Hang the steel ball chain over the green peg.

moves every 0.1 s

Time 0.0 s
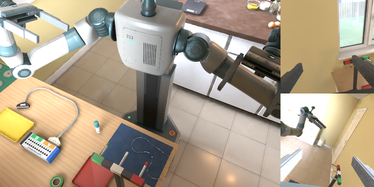C550 R430605400588517456462471412128e360677438 L572621344438524425423495563128e649681388

R500499502 L500499502
R502504499501501500500 L499503497
R504512494502502501500 L497509491502499499500
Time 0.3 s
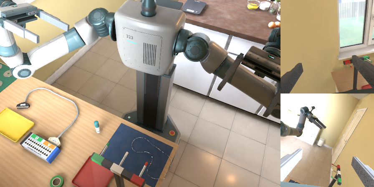C550 R430606400588517456461471412128e360677439 L572622344438524425423495563128e649682388

R509524486504504502500 L494519480504499498500
R513535478506506504500 L491528470506498496500
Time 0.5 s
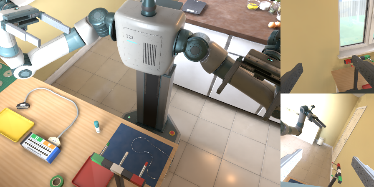C550 R432609398587519454460472413128e360679439 L571624341439526426422495562128e649682388

R518546473508508505500 L487538463507498495500
R521554469509509505494 L484545459508497495494
